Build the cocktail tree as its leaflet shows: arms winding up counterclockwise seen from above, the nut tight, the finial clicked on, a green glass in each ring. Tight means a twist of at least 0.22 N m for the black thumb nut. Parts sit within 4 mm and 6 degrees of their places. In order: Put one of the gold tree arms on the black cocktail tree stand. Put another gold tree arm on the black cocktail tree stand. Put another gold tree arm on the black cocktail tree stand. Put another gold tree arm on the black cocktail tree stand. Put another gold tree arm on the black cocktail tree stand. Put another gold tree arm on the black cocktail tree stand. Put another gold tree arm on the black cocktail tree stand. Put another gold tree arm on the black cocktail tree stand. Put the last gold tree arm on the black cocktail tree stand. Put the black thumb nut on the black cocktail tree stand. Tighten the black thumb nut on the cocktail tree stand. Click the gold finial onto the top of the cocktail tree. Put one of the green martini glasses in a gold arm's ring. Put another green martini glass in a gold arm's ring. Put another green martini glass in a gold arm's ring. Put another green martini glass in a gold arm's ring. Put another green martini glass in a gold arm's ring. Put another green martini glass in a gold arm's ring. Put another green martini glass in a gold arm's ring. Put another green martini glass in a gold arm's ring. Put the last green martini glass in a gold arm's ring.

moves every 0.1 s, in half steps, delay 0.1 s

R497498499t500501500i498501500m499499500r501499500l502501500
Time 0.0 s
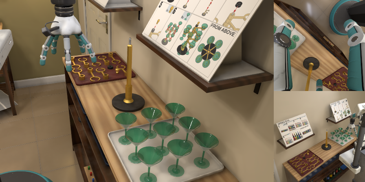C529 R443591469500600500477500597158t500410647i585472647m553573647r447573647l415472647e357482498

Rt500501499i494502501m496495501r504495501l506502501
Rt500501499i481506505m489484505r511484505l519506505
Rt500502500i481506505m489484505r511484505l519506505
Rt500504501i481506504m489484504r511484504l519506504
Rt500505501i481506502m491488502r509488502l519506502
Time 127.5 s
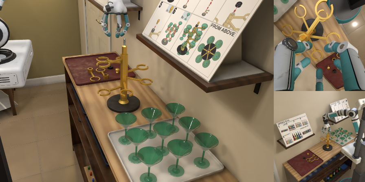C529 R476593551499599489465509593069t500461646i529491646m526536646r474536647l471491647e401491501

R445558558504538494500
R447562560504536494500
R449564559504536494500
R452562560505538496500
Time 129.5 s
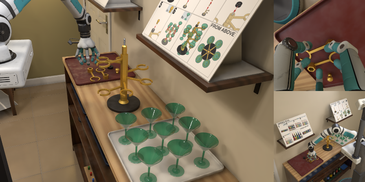C529 R431662624507599490588499548069t500461646i529491646m526536646r474536647l471491647e399535555

R518518521
R517504506
R506500500502500499500
hold
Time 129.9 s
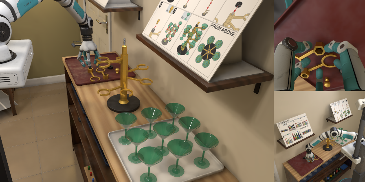C529 R433667631507599490592497540069t500461646i529491646m526536646r474536647l471491647e400544559

hold
R499508498
R501518497
R501522497
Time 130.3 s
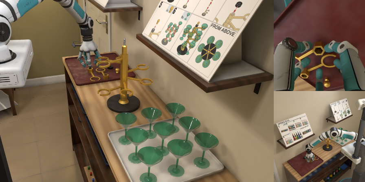C529 R433668631508599491592496539069t500461646i529491646m526536646r474536647l471491647e401545559

R500522500
R499522498
R499516498
R499508498
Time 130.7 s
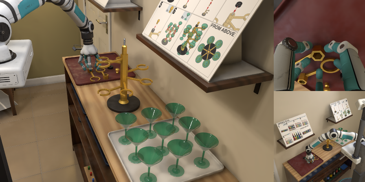C529 R434674631508599491592497539069t500461646i529491646m526536646r474536647l471491647e401549560

hold
hold
R499496496
Ri492502501l508502501
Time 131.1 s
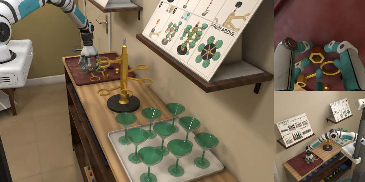C529 R434675631508599491592496539069t500461646i529491646m526536646r474536647l471491647e401550560

hold
Ri492502501l509503500
Ri493502499l507503499
Ri494502499l507503498
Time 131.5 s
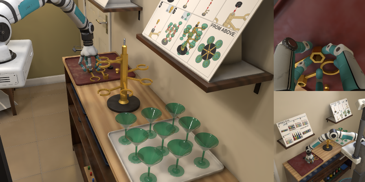C529 R434675631508599491592496539069t500461646i522493648m526536646r474536647l478493648e401550560

Ri490503497l510503496
Ri487503495l513503494
Ri485502494l516503493
Ri483502492l517502492
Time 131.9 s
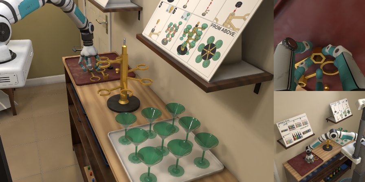C529 R434675631508599491592496539069t500461646i521495648m526536646r474536647l479495648e401550560

Ri482500491l518500491
Ri482499491l518499491
hold
hold
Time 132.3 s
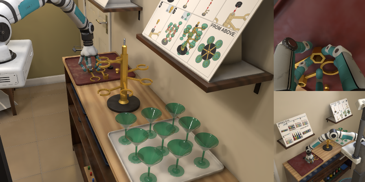C529 R434675631508599491592496539069t500461646i520494648m526536646r474536647l479494648e401550560

R499486498
R497472497
R497464497
R499462498
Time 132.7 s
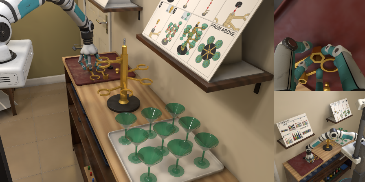C529 R434672631508599491592496539069t500461646i520493648m526536646r474536647l479493648e401548560

R499466498
R499472498
R499484496
hold
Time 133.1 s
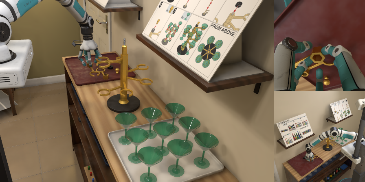C529 R434666631508599491592496539069t500461646i520493648m526536646r474536647l479493648e401544558

R499496498
hold
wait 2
R499482485500502500500
R501464474500504500500
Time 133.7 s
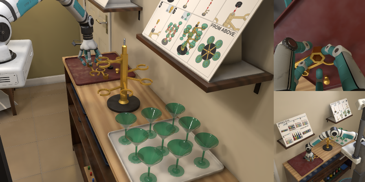C529 R434665631508599491592497539069t500461646i520493648m526536646r474536647l479493648e401543558

R506442457502508499500
R508428446502510499500
R510418439500512500500
R510416435500512500500
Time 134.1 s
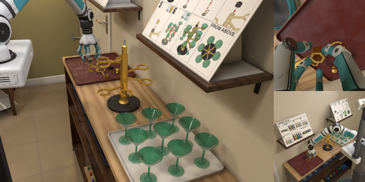C529 R436652621508599492594496534069t500461646i520493648m526536646r474536647l479493648e401530552

R511416432500512500500
R511416432498510501500
R515418431498510501500
R517418430498510501500
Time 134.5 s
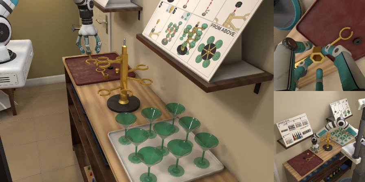C529 R438634607507599492597496525069t500461646i520493648m526536646r474536647l479493648e399512539

R519420429498508501500
R523424428498506501500
R531430427498506501500
R540432428
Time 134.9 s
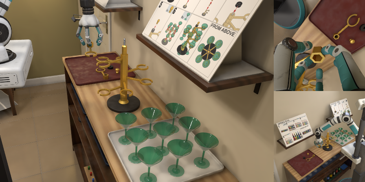C529 R443618591506599491598496520069t500461646i520493648m526536646r474536647l479493648e397500524

R548438427497502499500
R555442429
R559448429
R562450431500500500500
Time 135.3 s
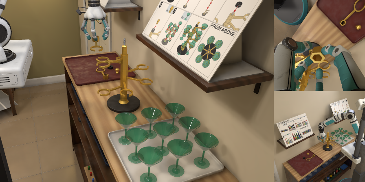C529 R454604576506599491598496518069t500461646i520493648m526536646r474536647l479493648e396493512

R564452430
R566454431
R568456430
R568458430498502501500
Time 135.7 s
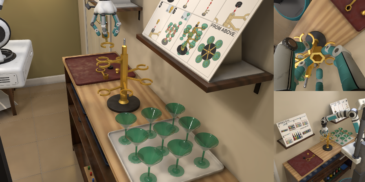C529 R469595561506599491598496518069t500461646i520493648m526536646r474536647l479493648e397490504

R567460433
R563462434
R558466438
R552472445497502499500
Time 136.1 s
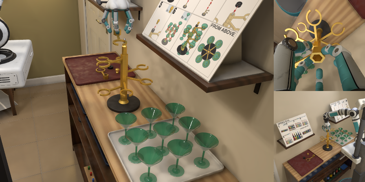C529 R484586546505599491598497517069t500461646i520493648m526536646r474536647l479493648e400490499

R538486458
R523500475
R509502488
R501498496
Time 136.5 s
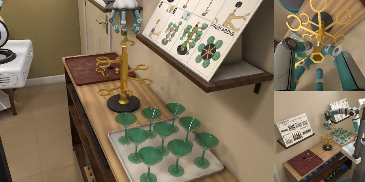C529 R491585539505599490599497516069t500461646i520493648m526536646r474536647l479493648e403491497

hold
hold
R496512499
R494526500501498497500
